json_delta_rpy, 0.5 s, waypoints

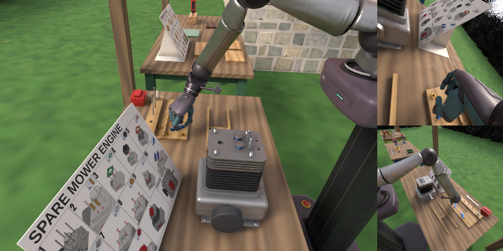R 585 -92 46, 0 0 -100, 65 76 0, 9, tips 18 30 107, 17 64 108, 6 43 74, -10 40 66, -22 39 60. Base. Camera 527 687 628, 4 -81 -59, -100 -6 3

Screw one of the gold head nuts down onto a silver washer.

{"arm": {"position": {"x": -0.5, "y": 0.8, "z": -35.6}, "rotation": {"roll": -0.1, "pitch": -0.2, "yaw": 0.8}, "thumb": {"thumb_x": -0.7, "thumb_y": 0.6, "thumb_z": 0.0}, "index": {"index_x": -0.2, "index_y": 0.2, "index_z": -0.2}, "middle": {"middle_x": -0.3, "middle_y": 0.3, "middle_z": 0.0}, "little": {"little_x": 0.2, "little_y": 0.0, "little_z": 0.1}}}
